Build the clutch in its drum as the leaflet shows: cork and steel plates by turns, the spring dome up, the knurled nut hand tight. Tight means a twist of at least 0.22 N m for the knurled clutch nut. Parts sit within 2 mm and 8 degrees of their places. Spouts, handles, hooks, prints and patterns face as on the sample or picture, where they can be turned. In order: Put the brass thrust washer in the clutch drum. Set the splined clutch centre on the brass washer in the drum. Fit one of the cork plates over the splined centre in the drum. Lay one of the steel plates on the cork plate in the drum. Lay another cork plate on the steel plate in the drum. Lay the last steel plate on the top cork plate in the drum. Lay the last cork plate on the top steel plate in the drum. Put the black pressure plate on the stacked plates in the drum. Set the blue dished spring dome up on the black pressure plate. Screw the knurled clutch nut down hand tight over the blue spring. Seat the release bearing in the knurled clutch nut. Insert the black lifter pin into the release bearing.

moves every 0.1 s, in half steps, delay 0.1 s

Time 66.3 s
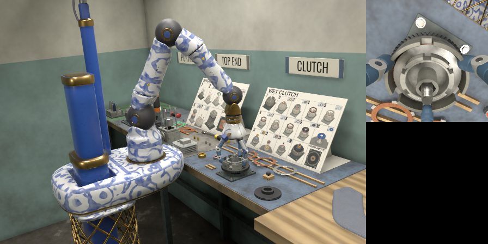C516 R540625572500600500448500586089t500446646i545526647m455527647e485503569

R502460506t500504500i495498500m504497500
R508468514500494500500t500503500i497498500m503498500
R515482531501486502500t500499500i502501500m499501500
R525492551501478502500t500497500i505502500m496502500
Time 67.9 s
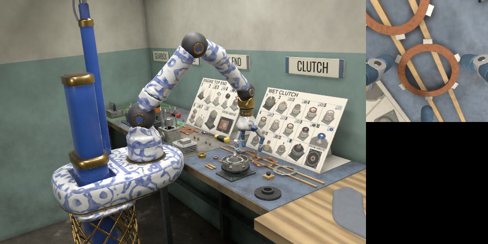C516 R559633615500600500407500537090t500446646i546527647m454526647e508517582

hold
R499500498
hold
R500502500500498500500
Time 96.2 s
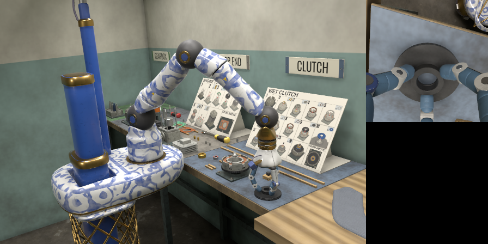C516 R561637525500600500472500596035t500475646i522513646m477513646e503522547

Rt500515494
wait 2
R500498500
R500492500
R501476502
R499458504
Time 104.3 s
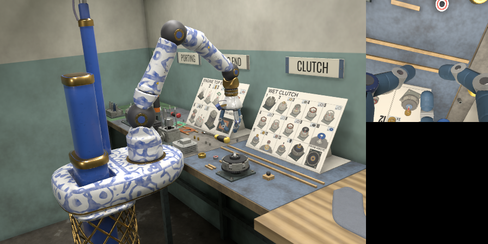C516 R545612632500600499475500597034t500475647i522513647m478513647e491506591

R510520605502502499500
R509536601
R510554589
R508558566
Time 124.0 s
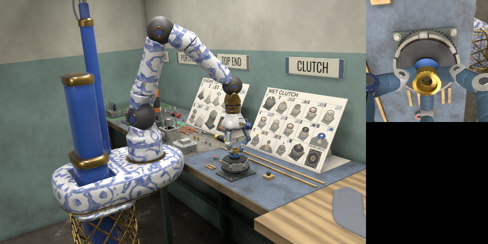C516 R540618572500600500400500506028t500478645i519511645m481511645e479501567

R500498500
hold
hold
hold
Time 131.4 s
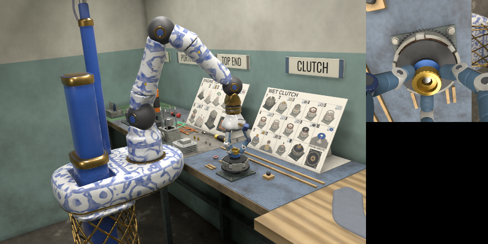C516 R540618572499600500400499505033t500476646i521512646m479512645e480501567

Rt500504501i497498501m503498501
Rt500504499i495497498m505498499
Rt500512495i484491492m516492493
Rt500519490i475486485m524487485
R500500500500506500500t500519490i476486485m524486485
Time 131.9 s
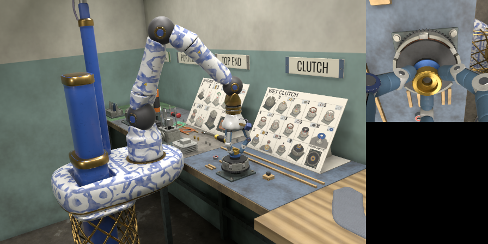C516 R540618572500600500400500505029t500477646i520512646m480511646e480501567

R500498500499546498500
R500498500499588498500m523487486
R500498500500608500500
R500498500500612500500
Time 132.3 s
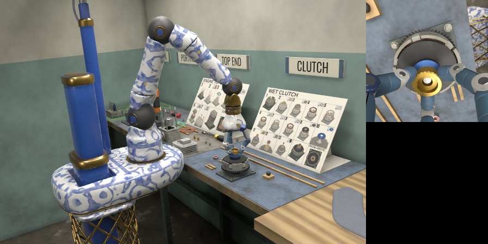C516 R540618572500600500417500556028t500478645i520510645m482512645e480501570

R500498500500612500500
R500498500500612500500
R500498500498612501500
R500498500498612501500i475489485m521485486
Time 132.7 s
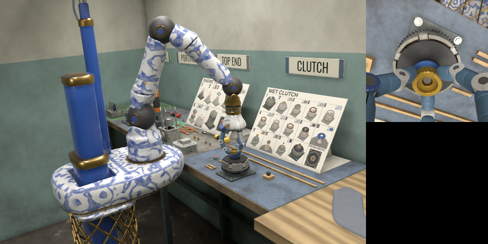C516 R540618572500600500487500599028t500478645i520510645m482512645e480501573

R500498500500612500500
R500498500500612500500
R500498500500612500500
R500498500498612499500
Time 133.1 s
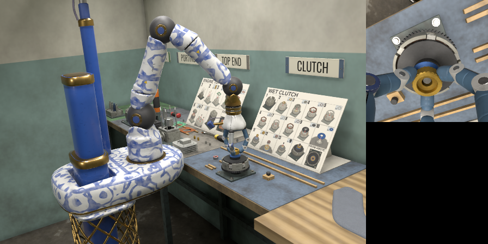C516 R540618572500600500565500576028t500478645i519511645m481511645e480501575

R500498500498612499500
R500498500500610500500
R500498500500612500500e501500502
R500498500500612500500
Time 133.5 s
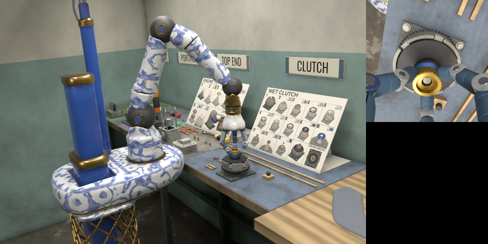C516 R540619572500600500600500503028t500478645i519511645m481511645e481501577

R500498500500612500500
R500498500498612501500
R500498500498612499500
R500498500499612498500i476489486
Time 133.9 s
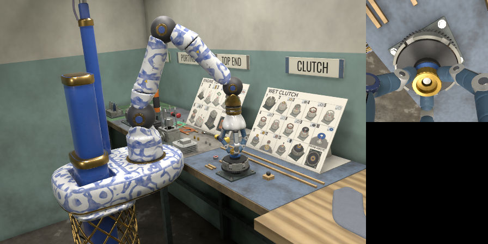C516 R540619572500600500569500428028t500478645i519511645m481511645e481501579

R499498498499612498500
R499498498500612500500
R500498500500612500500
R500498500498612501500
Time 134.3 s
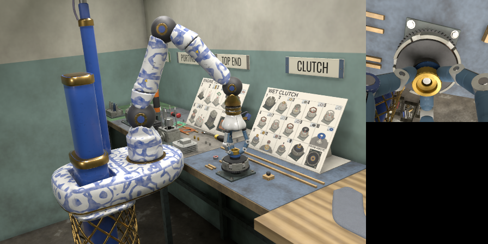C516 R540619572500600501493501400028t500478645i519511645m481511645e481501582

R500498500498612501500
R500498500498612499500
R499496498498612499500
R500496500500604500500t500513494i482491491m518489490
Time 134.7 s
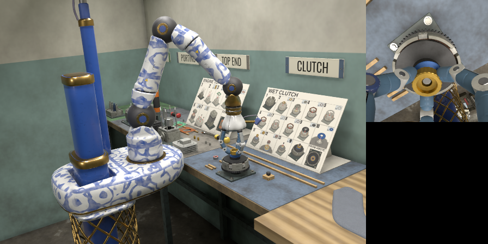C516 R540619572500600500421500439028t500478645i519511645m481511645e482501585

R500498500500564500500t500505498i494497497m506496497
R499498498500522500500t500499500i501500500m499500500
R500498500500504500500t500499500i501501500m499500500
R500498500t500499500i501501500m499501500
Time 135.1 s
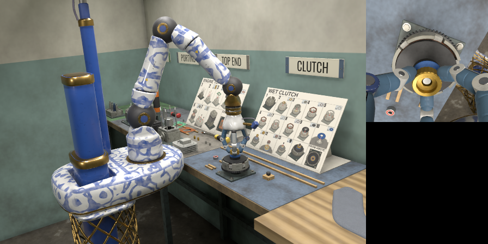C516 R540619572500600500407500464032t500476646i521512646m479512646e482501586

Rt500498500i501501500m499501500
Rt500495500i504503500m496502500
Rt500494500i505503500m495503500
Rt500495501i505503501
Rm497502501
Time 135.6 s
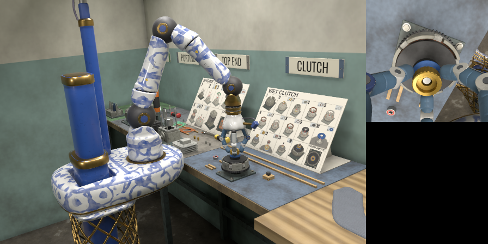C516 R540618572500600500407500464042t500471646i525514646m475514646e482501586

R500500500500492500500
R500500500500454500500
R500500500500412500500
R500500500500392500500
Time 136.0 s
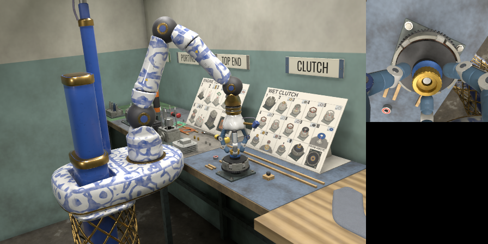C516 R540619572500600500418500443046t500469647i527516647m473516647e481501585

R500498500500388500500
R499498498500388500500
R499500498501388502500
R500500500501388502500
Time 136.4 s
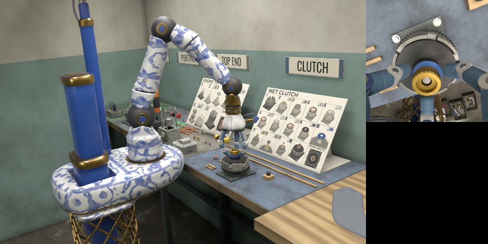C516 R540618572500600500498500400046t500469647i527516647m473516647e481501582

R501500502502390501500
R500500500502390501500
R500500500502388499500
R500500500500388500500
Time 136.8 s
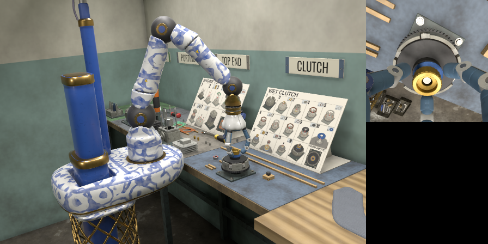C516 R540619572500600500565500424046t500469647i527516647m473516647e481501580

R500498500500388500500
R500500500501388502500e499500482
R500500500501388502500
R500500500502388499500
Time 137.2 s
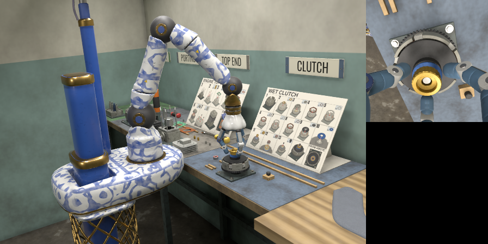C516 R540619572500600500600500508046t500469647i527516647m473516647e480501577

R500500500502390499500
R500500500500388500500
R500500500501388502500
R500498500501388502500
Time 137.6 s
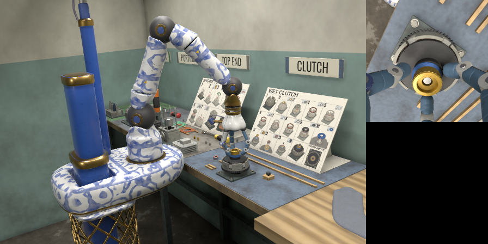C516 R540619572500600500569500573046t500469647i527516647m473516647e480501574

R500498500500388500500
R500500500500388500500
R500500500500390500500
R500500500502390499500
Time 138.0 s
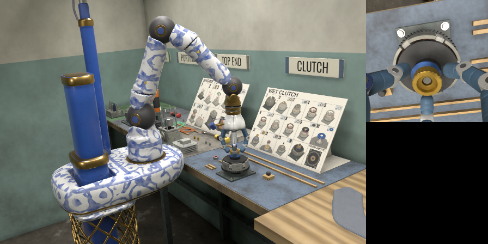C516 R540618572500600500492500600046t500469647i527516647m473516647e480501572

R500500500502388501500
R500500500500388500500
R500500500500388500500t500503500i498498500m503498500
R498500501500388500500t500509500i493496500m508496500
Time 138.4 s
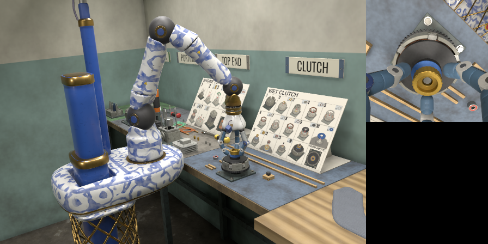C516 R540619572500600500421500561046t500469647i527516647m473516647e480501569

R500500500500396500500t500504500i497498500m503498500
R500498500500436500500t500507498i491495497m509495497
R500498500502478499500t500502500i498499500m502499500
Ri497498500m504498500
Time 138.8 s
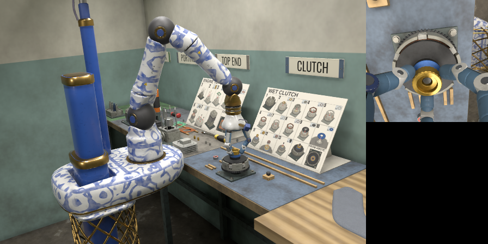C516 R540618572500600500400500505032t500476646i521512646m479512646e479501567

R500500500500500500500t500505498i493496498m506496498
Rt500514494i483490491m517490491
Rt500521489i475485484m525485484
R500500500500508500500
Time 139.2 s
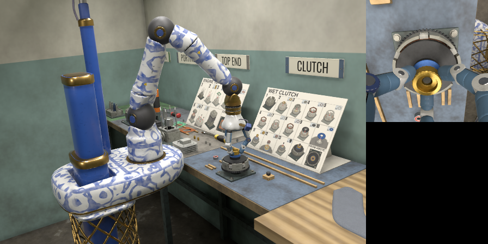C516 R540619572500600500400500505029t500477646i519512646m481511646e480501567

R500498500500546500500m524487485
R500498500500588500500t500519491i477486486
R500498500500608500500i476487486m522486486
R500498500498612501500m522485486
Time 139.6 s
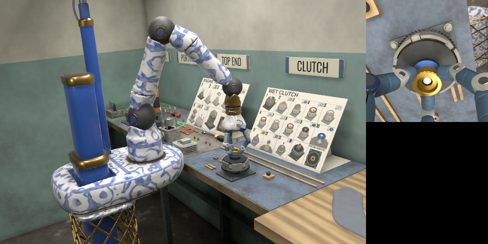C516 R540619572500600500412500547028t500478645i520510645m482512645e480501569

R500498500498612501500
R500498500500612500500
R500498500500612500500i475489486m521484486
R500498500500612500500
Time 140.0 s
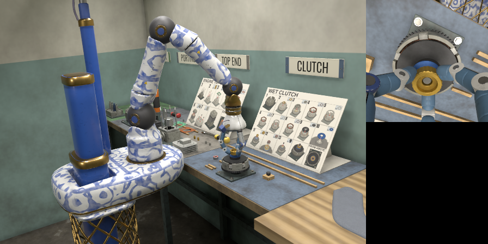C516 R540619572500600500476500597028t500478645i520510645m482512645e480501573

R500498500498612501500
R500498500498612501500
R500498500500612500500
R500498500499612498500e499500504
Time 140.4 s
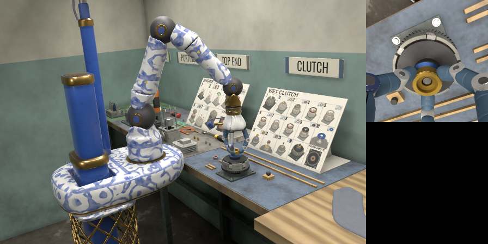C516 R540619572500600500556500583028t500478645i520510645m482512645e481501575

R500498500500612500500
R500498500500612500500
R500498500498612501500
R500498500498612501500i475489486m521484486
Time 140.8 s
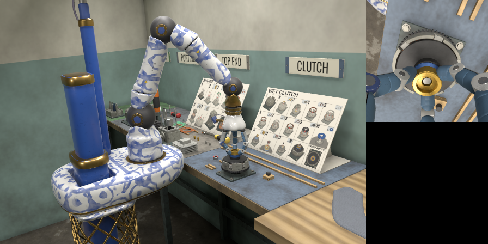C516 R540619572500600500599500514028t500478645i520510645m482512645e481501577

R500498500499610498500
R500498500499612498500
R500498500500612500500
R500498500500612500500
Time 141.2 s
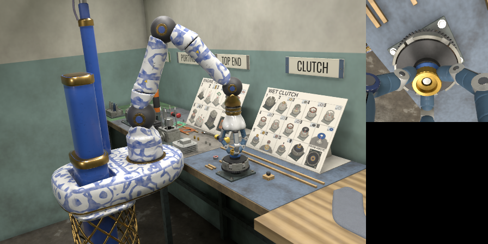C516 R540619572500600500569500428028t500478645i519511645m481511645e481501580

R500498500498612499500
R500498500498612501500
R500498500500612500500
R500498500499612498500
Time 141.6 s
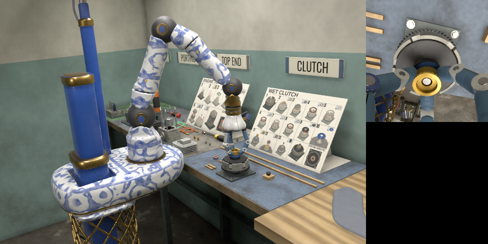C516 R540619572500600500503500400028t500478645i519511645m481511645e482501582

R500498500498612499500
R500498500498610501500e500500506
R500498500500610500500
R500498500500604500500t500514493i481491490m517488490
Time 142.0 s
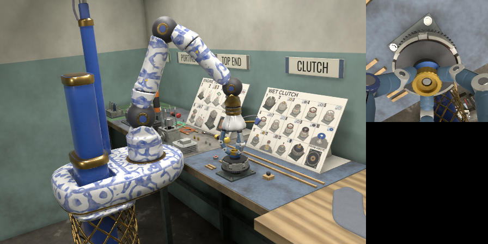C516 R540619572500600500428500430028t500478645i519511645m481511645e482501584

R500498500498566501500t500505498i493497497m506496497
R500498500498524501500t500499500i501500500m499500500
Rt500499500i501501500m499500500
Rt500498500i501501500m499500500
